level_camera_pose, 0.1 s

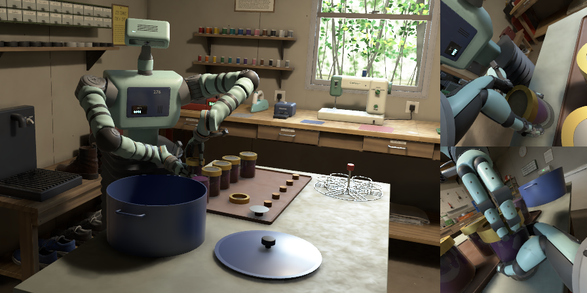R -64 534 1772, 94 34 -10, -10 1 -99, 55, tips 13 8 104, 20 77 105, 5 76 105. L -77 470 1769, -1 100 0, 61 1 -80, 66, tips 12 0 105, 19 -81 107, 5 -78 105. Base. Camera 571, 1 23 97, 100 -5 0
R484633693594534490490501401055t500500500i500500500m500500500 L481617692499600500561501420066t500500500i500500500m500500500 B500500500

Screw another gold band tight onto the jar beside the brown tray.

R484634693594534490490500401040t500529494i499488500m500485498 L481618692500600500518500402052t500476499i499509501m500517498
